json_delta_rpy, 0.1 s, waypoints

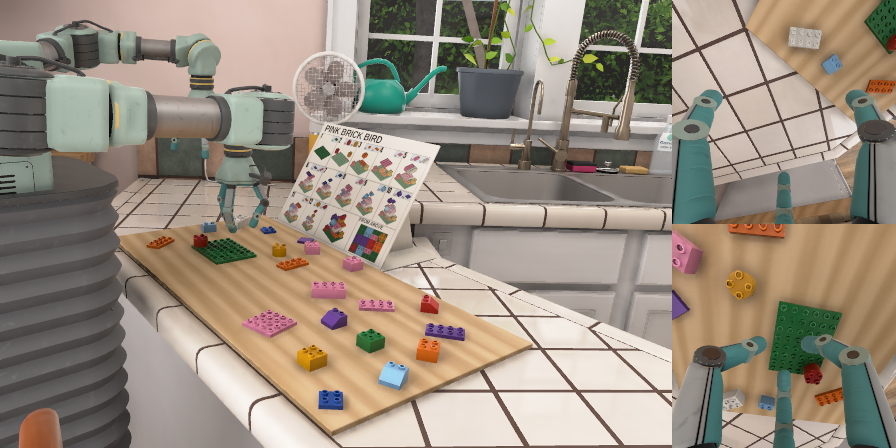R 523 33 77, 1 -1 -100, -91 41 -1, 46, tips 0 -31 147, 27 16 147, -27 16 147. L 600 319 193, 0 0 -100, -44 -90 0, 142, tips 0 82 147, 71 -41 147, -71 -41 147. Base. Camera -137 -999 442, 65 70 -28, 74 -67 5

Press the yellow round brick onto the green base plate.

{"right": {"position": {"x": 51.9, "y": -57.9, "z": -8.8}, "rotation": {"roll": 0.4, "pitch": 0.1, "yaw": -19.2}, "thumb": {"thumb_x": 0.0, "thumb_y": 0.5, "thumb_z": 0.1}, "index": {"index_x": -0.8, "index_y": -0.8, "index_z": -0.4}, "middle": {"middle_x": -0.4, "middle_y": 0.1, "middle_z": 0.1}}, "left": {"position": {"x": -0.2, "y": 0.7, "z": -0.2}}, "base": {"forward": 0.8, "left": -0.1, "turn_left": 0.1}}
